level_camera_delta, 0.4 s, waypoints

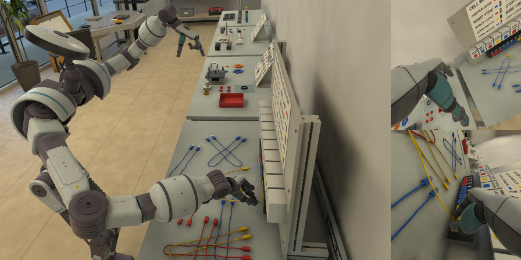R 181 918 972, 65 75 -8, 18 -5 98, 0, tips 22 45 153, 25 74 155, 9 56 78. L -60 520 1754, 0 100 0, -99 0 14, 85, tips 21 14 152, 22 -129 153, 8 -54 93. Base. Camera 1830, -3 50 86, 100 6 0

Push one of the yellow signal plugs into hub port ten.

R502500500500503500500t504521492i503478491m500500500 L500500500500500500499t500500500i500500500m500500500 B500500500
